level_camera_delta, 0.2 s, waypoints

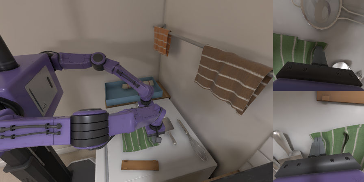R 83 630 425, 1 100 1, -97 1 -22, 1. L 47 630 611, 1 100 0, 98 0 22, 0. Base. Camera 644, -1 57 82, 100 2 0

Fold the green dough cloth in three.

R499502499500500500505 L499502500500500500500 B500500500
